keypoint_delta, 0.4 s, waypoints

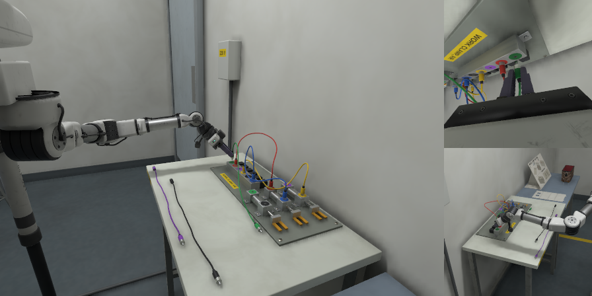R 44 397 1068, 71 70 0, -1 1 100, 12. Base. Camera 1335, 0 33 94, 100 -1 0

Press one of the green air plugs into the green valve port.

R500500500500500512500499487 B500500500
